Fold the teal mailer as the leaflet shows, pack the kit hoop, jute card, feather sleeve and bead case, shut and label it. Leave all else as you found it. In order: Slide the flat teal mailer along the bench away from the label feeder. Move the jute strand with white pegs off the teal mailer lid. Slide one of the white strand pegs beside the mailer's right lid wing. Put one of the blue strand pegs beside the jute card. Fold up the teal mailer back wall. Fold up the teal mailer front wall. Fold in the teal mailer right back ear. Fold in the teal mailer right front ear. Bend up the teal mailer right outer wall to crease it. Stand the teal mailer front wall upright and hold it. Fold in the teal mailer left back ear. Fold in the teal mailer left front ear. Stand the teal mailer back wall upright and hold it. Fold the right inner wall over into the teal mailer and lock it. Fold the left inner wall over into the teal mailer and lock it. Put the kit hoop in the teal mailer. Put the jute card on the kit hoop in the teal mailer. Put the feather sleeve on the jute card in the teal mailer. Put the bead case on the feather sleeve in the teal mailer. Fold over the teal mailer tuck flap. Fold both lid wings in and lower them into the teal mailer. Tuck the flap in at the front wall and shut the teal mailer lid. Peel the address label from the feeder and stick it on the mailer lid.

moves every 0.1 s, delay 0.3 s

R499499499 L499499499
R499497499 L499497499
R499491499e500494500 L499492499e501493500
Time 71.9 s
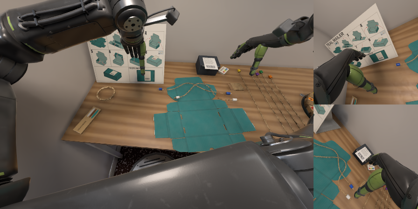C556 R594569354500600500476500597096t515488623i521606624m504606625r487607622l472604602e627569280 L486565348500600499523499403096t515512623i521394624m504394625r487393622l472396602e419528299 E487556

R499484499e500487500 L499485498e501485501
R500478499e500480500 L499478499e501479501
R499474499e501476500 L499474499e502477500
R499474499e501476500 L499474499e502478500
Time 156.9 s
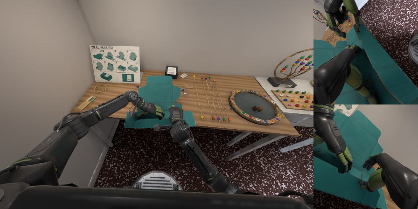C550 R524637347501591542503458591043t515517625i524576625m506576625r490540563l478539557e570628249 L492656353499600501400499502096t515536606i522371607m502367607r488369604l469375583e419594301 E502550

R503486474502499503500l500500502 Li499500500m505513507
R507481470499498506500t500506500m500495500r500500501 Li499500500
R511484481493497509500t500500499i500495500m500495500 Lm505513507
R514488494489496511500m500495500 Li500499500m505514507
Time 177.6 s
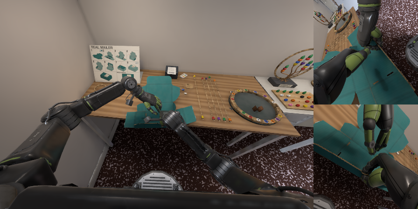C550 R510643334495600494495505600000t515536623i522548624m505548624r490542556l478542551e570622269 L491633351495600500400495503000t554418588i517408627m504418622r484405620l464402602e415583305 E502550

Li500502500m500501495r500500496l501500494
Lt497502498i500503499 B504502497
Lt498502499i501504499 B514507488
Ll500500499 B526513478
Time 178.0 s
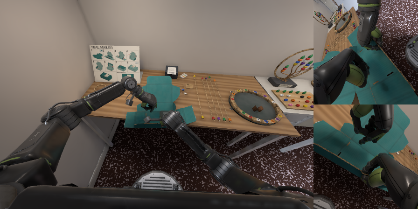C550 R510643334495600495495505600000t515536623i522548624m505548624r490542556l478542551e570622269 L491632351495600500400495503000t523454582i517447626m506456579r490460567l478462563e415583305 E502550

B532516473
B529514477
B517508487
hold
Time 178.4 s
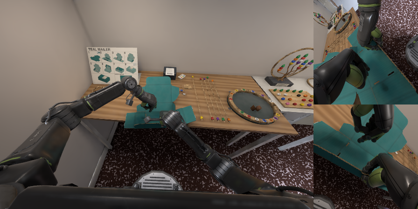C550 R510642336495600495495505600000t515536623i522548624m505548624r490542556l478542551e569622273 L491632352495600501400495503000t521456580i518452625m506457574r490459566l478461560e414583310 E502550

hold
hold
hold
L498502505
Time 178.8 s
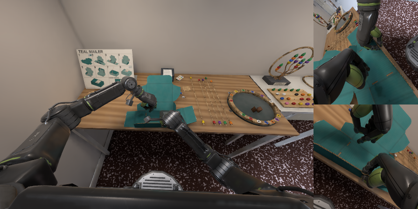C550 R511643333495600494495506600000t515536623i522548624m505548624r490542556l478542551e572622266 L492633350495600500400495503000t521456580i518452625m506457574r490459566l477461560e415583302 E502550

hold
hold
hold
hold
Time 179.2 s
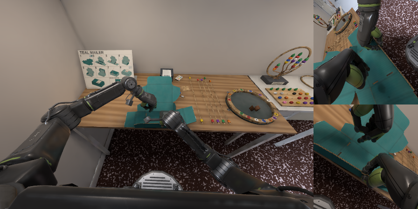C550 R510643335495600494495505600000t515536623i522548624m505548624r490542556l478542551e570622270 L491633352495600500400495503000t521456580i518452625m506457574r490459566l477461560e415583305 E502550

R498498502500502500500 L494497499498493497500
R495498506500504500500e496496510 L487495501495486494500
R493498507500505500500e496494513 L483494502493483493500
R494499507500505500500e497495511 L483494501493482493500
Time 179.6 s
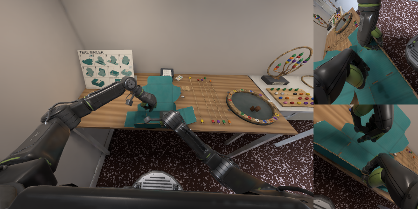C550 R510643335495600495495505600000t515536623i522548624m505548624r490542556l478542551e570622270 L491632351495600500400495502000t521456580i518452625m506457574r490459566l477461560e413583304 E502550

R497501504e497498506 L483495501494482493500
R500504501e500500501 L484494500494483493500
R501506499 L484494500494483493500
R501507498 L484495500493483493500
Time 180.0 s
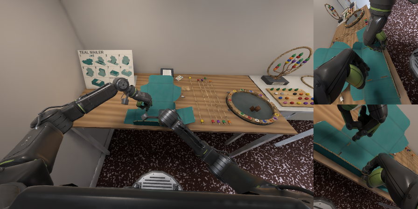C550 R508642337495600495502505600000t515536623i522548624m505548624r490542556l478542551e569621273 L485631352505599491402503480000t521456580i518452625m506457574r490459566l477461560e407584299 E502550

R501507498 L484495501493483493500
L484495501494483494500
L484495501494483494500
L484496501493483493500
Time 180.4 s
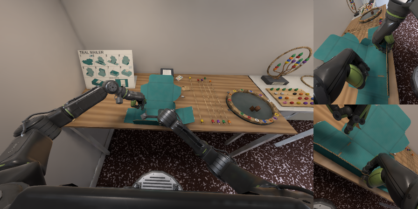C550 R508643339494600496502504600000t515536623i522548624m505547624r490542556l478542551e569621274 L478628352519597485411510455000t521456580i518452625m506457574r490459566l477461560e399585293 E502550

L484495501493483493500
L484495500494483493500
R501507498 L484495500494483493500
L484495500494483493500
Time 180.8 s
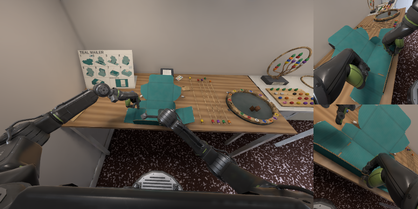C550 R508643339494600496502505600000t515535623i522547624m505547623r490542556l478542551e569621274 L471627353534592482430512430000t521456580i518452625m506457574r490459566l477461560e391584285 E502550

L484495500494483493500
L485495500493483494500
L485496500493483494500
L485496500494483493500
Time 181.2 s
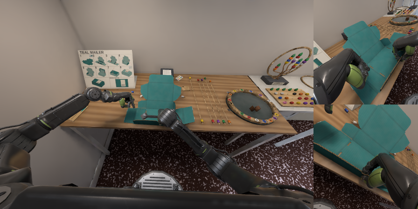C550 R508643339494600496502505600000t515535623i522547624m505547623r490542556l478542551e569621274 L464624353548587485451512413000t521456580i518452625m506457574r490459566l477461560e385582277 E502550

L485497502494483493500
L486499506493483493500
L490505514494485493500e500500500
L495513523495488493500e507508508
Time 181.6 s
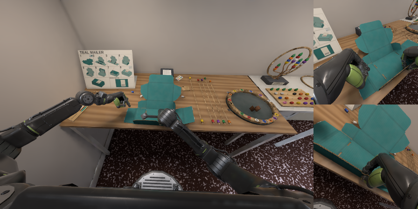C550 R508643339494600496502505600000t515535623i522547624m505547623r490542556l478542551e569621274 L457623354559580491476507403000t521456580i518452625m506457574r490459566l477461560e381579271 E502550

L502517529497493495500e515515516
L506519530499498496500
L508519530501500497500
Rt503531486m499488493r500501500 L508520530501500498500
